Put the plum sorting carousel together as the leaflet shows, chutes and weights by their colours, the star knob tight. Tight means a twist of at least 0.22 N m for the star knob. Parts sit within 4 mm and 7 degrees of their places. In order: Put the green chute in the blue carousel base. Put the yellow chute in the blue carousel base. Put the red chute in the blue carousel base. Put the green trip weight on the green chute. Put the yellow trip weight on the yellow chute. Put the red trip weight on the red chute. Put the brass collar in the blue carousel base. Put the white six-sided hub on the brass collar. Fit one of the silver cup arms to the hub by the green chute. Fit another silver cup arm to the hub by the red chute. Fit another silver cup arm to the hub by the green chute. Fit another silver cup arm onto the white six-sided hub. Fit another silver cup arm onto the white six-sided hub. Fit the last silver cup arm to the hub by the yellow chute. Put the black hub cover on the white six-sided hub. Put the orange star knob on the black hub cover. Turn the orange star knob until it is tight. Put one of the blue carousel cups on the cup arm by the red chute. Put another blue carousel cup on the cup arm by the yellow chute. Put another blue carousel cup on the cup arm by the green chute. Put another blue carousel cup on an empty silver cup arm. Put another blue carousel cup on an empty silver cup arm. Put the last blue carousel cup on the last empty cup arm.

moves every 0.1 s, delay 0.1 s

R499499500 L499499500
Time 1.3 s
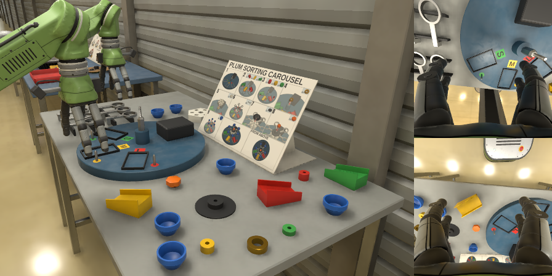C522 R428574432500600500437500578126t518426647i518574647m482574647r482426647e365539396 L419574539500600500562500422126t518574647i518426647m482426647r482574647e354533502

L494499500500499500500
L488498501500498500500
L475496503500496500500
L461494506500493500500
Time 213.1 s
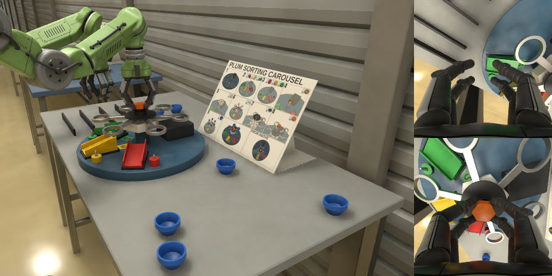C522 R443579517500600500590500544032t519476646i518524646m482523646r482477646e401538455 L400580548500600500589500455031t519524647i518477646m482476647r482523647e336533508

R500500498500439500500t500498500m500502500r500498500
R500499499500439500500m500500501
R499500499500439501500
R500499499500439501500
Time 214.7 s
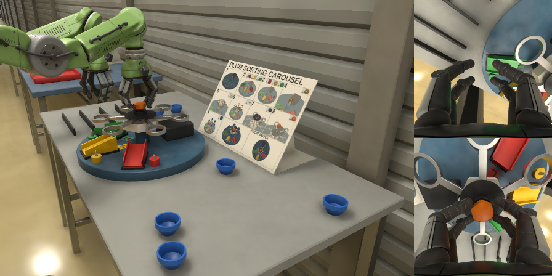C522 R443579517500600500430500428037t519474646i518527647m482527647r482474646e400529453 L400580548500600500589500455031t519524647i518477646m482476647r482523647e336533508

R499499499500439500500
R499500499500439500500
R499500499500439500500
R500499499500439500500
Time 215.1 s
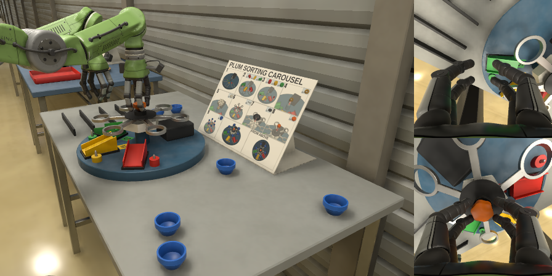C522 R443580517500600500511500401037t519474646i518527647m482527647r482474646e400526453 L400580548500600500589500455031t519524647i518477646m482476647r482523647e336533508

R500499499500444500500
R499499499500464500500
R499499499500486500500
hold
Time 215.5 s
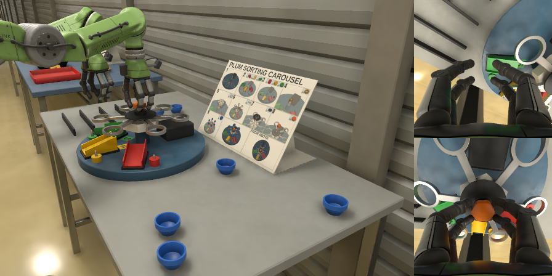C522 R443579517500600500568499427037t519474646i518527647m482527647r482474646e400524453 L400580548500600500589500455031t519524647i518477646m482476647r482523647e336533508

hold
R500500498501500500500
Re500489500
R499499499500500500500
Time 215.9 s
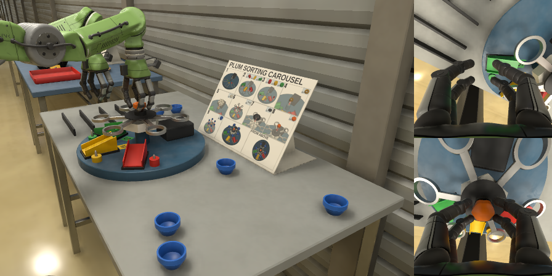C522 R443580516500600500569500427037t519474646i518527647m482527647r482474646e400524453 L400580548500600500589500455031t519524647i518477646m482476647r482523647e336533508

hold
R499499499t500504500i500494500m500495500r500505500
R500501499t500510500i500489500m500489500r500510500
Rt500511500i500488500m500489500r500511500
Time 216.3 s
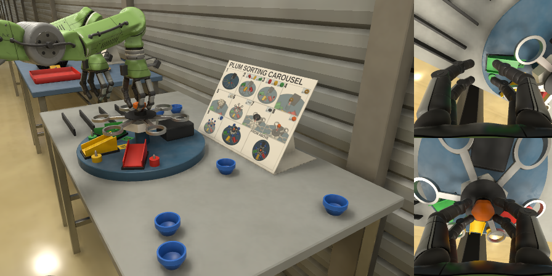C522 R443579516500600500569500427033t519476646i518525647m482524647r482476646e400523453 L400580548500600500589500455031t519524647i518477646m482476647r482523647e336533508

Rt500504499i500493498m500493498r500506498
R499499499t500514494i500478490m500479491r500521491
Rt500524488i500464480m500466481r500535481
R499499499500513500500t500523489i500466481m500470483r500533482
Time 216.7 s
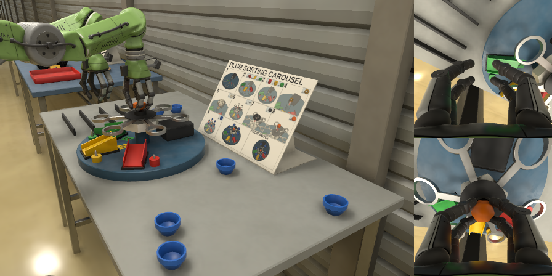C522 R443580516500600500569500427017t519483645i518517646m482514645r482484645e400523453 L400580548500600500589500455031t519524647i518477646m482476647r482523647e336533508

R499498499500536500500m500470483
R499498499500554500500i500467482m500471484
R500498499500560500500t499522489i500465481m500470483r500533482
R500498499500561499500t499525487i500462477m500466480r500537478
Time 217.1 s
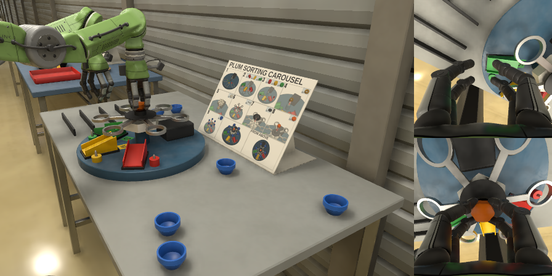C522 R443580517500600500521500402016t519484645i518516646m482514645r482484645e400526453 L400580548500600500589500455031t519524647i518477646m482476647r482523647e336533508

R500498498500561499500t499528484i500459473m500463476r500540474
R500498498500561500500t499529483i500458471m500461474r500542472
R500498498500561500500i500458472m500462475r500541473
R500498498500561500500
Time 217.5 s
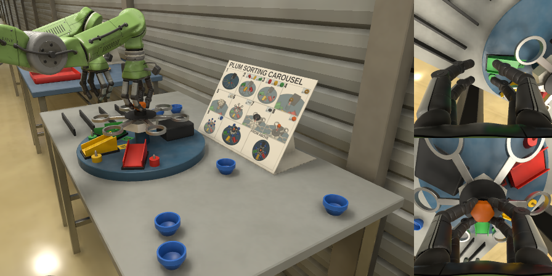C522 R443580517500600500439500421015t519485645i518516645m482513645r482485645e400530453 L400580548500600500589500455031t519524647i518477646m482476647r482523647e336533508

R500498498500561500500t499528484m500463476
R500498497500562500500
R499498497500561500500
R499498497500561500500
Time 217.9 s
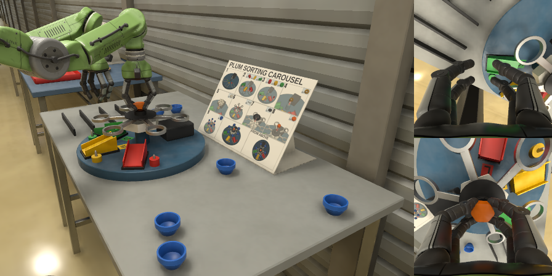C522 R443580517500600500400500496015t519485645i518516645m482513645r482485645e400533454 L400580548500600500589500455031t519524647i518477646m482476647r482523647e336533508

R499498497500561500500
R499498497499562500500
R498498497500561500500
R498498497500561500500
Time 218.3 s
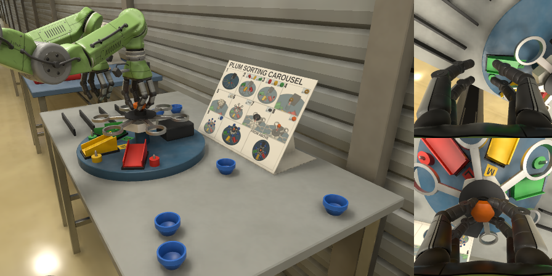C522 R443580517500600500433500574015t519485645i518516645m482513645r482485645e401535454 L400580548500600500589500455031t519524647i518477646m482476647r482523647e336533507

R498498497500561500500
R498498497500561500500
R497498497500561500500
R497498498500561500500
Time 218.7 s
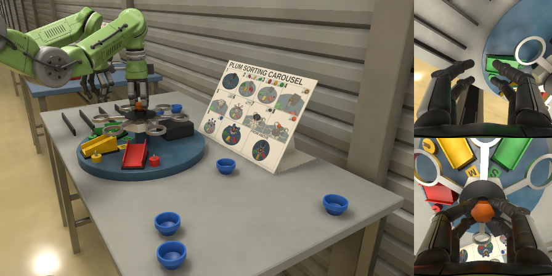C522 R444580517501600500514500599015t519485645i518516645m482513645r482485645e401537455 L400580548500600500589500455031t519524647i518477646m482476647r482523647e336533507

R497498498500561500500
R497498498500561500500
R498497499500561500500
R498497499500548500500
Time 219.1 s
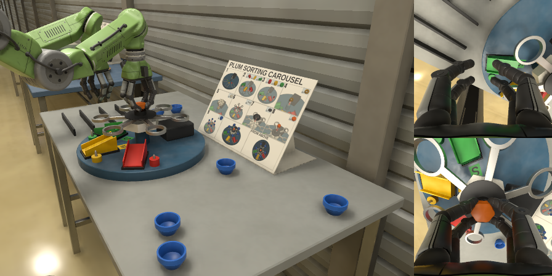C522 R444580516500600500585500553015t519485645i518516645m482513645r482485645e401539455 L400580548500600500589500455031t519524647i518477646m482476647r482523647e336533507

R498497499501525500500
hold
hold
hold
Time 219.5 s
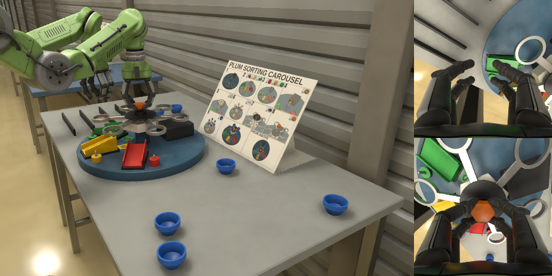C522 R443580516500600500598500522015t520485645i518516645m482513645r482485645e401539455 L400580548500600500589500455031t519524647i518477646m482476647r482523647e336533507

Rt499515493i500476489m500479490r500523489
Rt500499500i500499500m500499500r500501500
R498496499i500501500m500501500r500499500
Rt500499500i500501500m500501500r500499500
Rt500499499i500500499m500501499r500499499
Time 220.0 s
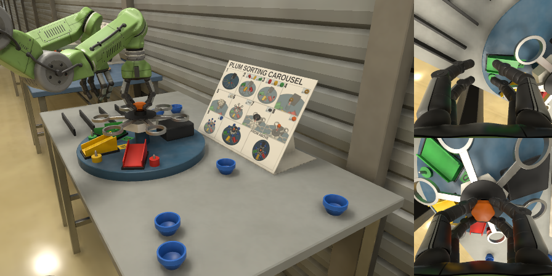C522 R443580516500600500597500523020t520483645i518520647m482517646r482483646e401539455 L400580548500600500589500455031t519524647i518477646m482476647r482523647e336533508

R499499499500496500500t500497500i500501499m500501499r500498500
R499499499500476500500t499492501i500506499m500508500r500492500
R499499499500453500500i500507500m500510501r500492501
R499499499500442500500i500507500
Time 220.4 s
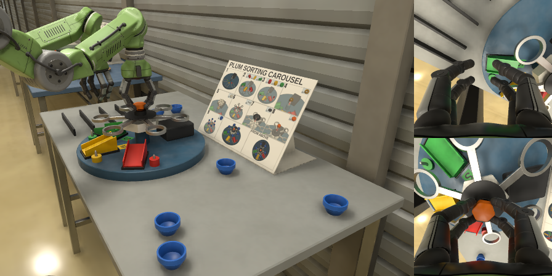C522 R443579517500600500585500553032t519477646i518524646m482523646r482477646e401539455 L400580548500600500589500455031t519524647i518477646m482476647r482523647e336533508

R499500499500440500500t500497501i500503501m500504501
R500500498500439500500i500500501
R500499499500438500500
R500499499500439500500i500499500
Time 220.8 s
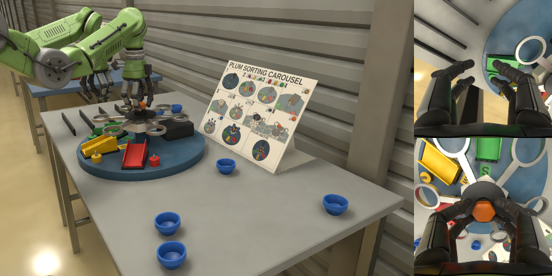C522 R443580516500600500514500599037t519474647i518527647m482527647r482474646e401537455 L400580548500600500589500455031t519524647i518477646m482476647r482523647e336533508

R499499499500439500500
R499499499500439500500
R499500499500439500500
R500499499500439500500
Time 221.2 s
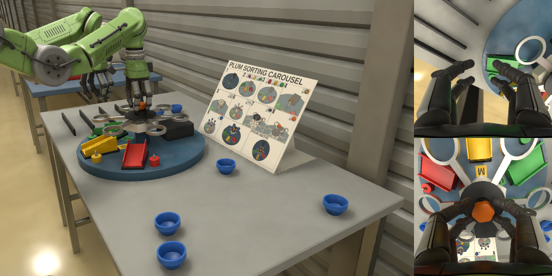C522 R443580517500600500433500574036t519474647i518526647m482527647r482474646e401535454 L400580548500600500589500455031t519524647i518477646m482476647r482523647e336533508

R499500498500439500500
R499499499500439500500
R499499499500439500500
R500499499500440500500
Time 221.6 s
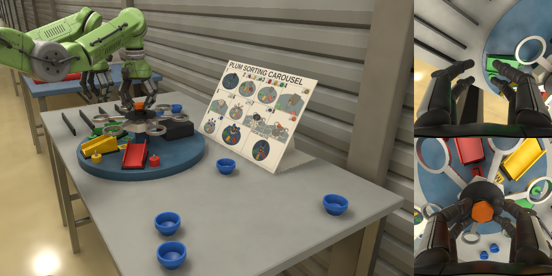C522 R443580517500600500400500496036t519474647i518526647m482527647r482474646e401533454 L400580548500600500589500455031t519524647i518477646m482476647r482523647e336533508

R500499499501440500500
R499499499501439500500
R499499499500439500500
R499500498500439499500
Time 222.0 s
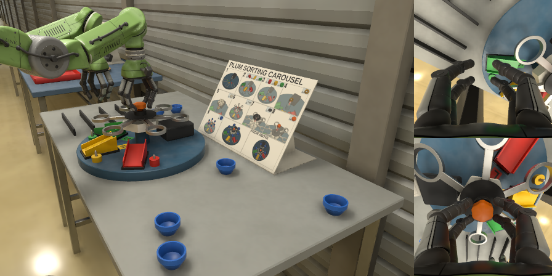C522 R443580517500600500439500421036t519474647i518526647m482527647r482474646e400530454 L400580548500600500589500455031t519524647i518477646m482476647r482523647e336533508

R499500498500439500500
R499499499500439500500
R500499499500439500500
R500499499501439500500
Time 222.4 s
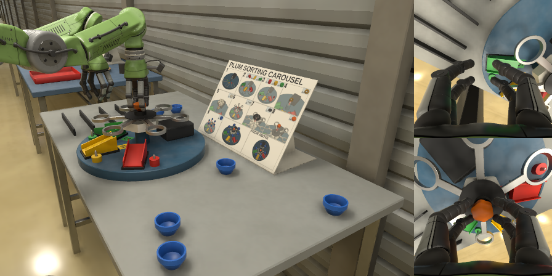C522 R443580516500600499521499402036t519474647i518526647m482527647r482474646e400527453 L400580548500600500589500455031t519524647i518477646m482476647r482523647e336533508

R500499499501444500500
R499499499500464500500
R499500499500486500500
hold
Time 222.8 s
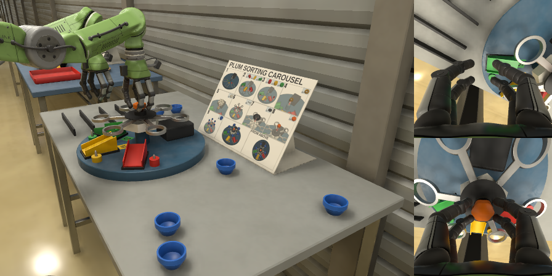C522 R443580517500600500569500427036t519474647i518526647m482527647r482474646e400525453 L400580548500600500589500455031t519524647i518477646m482476647r482523647e336533508

R499499499500500500500
hold
hold
R500500499t500503500i500497500m500497500r500502500
Rt500508500i500491500m500492500r500508500
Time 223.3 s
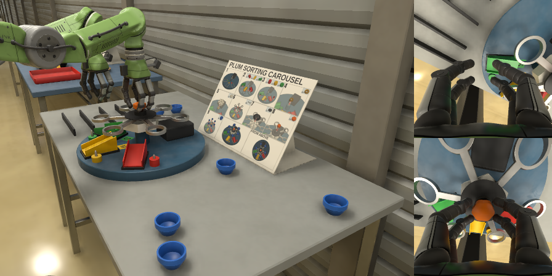C522 R443580517500600500569500427036t519474647i518526647m482527647r482474646e400525453 L400580548500600500589500455031t519524647i518477646m482476647r482523647e336533508

Rt500507500i500494500m500494500r500506500
R499500498t500509497i500486496m500486496r500514496
Rt500502500i500498500m500498500r500501500
R499500499500504500500t500501501i500501501m500496501r500500501
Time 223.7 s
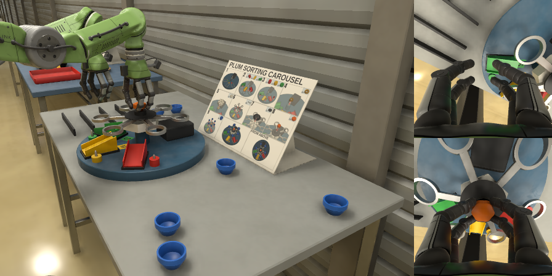C522 R443580516500600500569500427020t519482646i518518646m482516645r482482645e400525453 L400580548500600500589500455031t519524647i518477646m482476647r482523647e336533508

R499499499500524500500t499505499i500491497m500494498r500508498
R499500499500546500500t499519491i500471486m500473487r500528487
R499500499500558500500t500531482i500457472m500459472r500541473
R500499499500561500500i500459474m500460473
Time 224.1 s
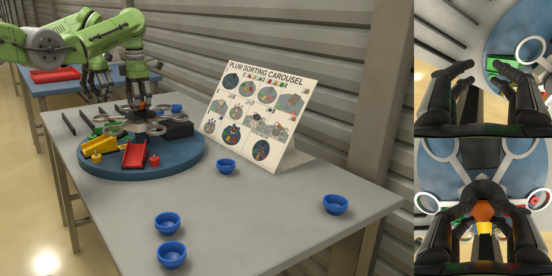C522 R443580517500600500532500405017t518483646i518516645m482515645r482485645e400527453 L400580548500600500589500455031t519524647i518477646m482476647r482523647e336533508

R500498498500562500500i500461475m500461475r500538476
R500498498500562499500
R500498498500561499500t499529483i500460474m500461474r500539475
R500498498500561500500
